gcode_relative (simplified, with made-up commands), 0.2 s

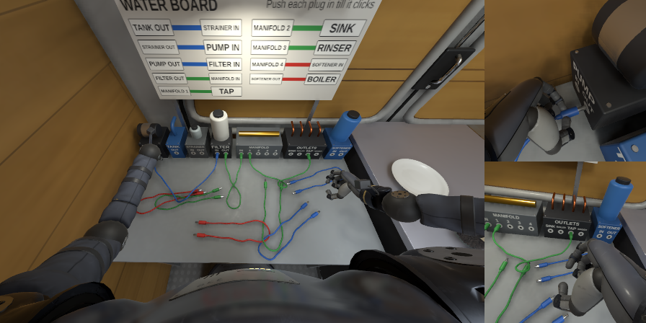R 361 -340 163, 18 46 -87, 93 -36 0, 14, tips 17 26 106, 17 67 107, 6 44 74, -10 40 66, -21 39 60. L 655 379 35, 43 -16 -89, -10 -99 13, 3, tips 17 -33 107, 18 -57 108, 6 -45 62, -10 -43 56, -22 -42 51. Base. Head -6 54. Camera 123 -7 703, 58 -6 -81, -10 -100 0

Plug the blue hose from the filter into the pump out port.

T2 G91 G1 X2.4 Y-0.3 Z-0.2 A0.0 B0.0 C0.0 S0.0
M100 (base) -0.2 0.0 0.1
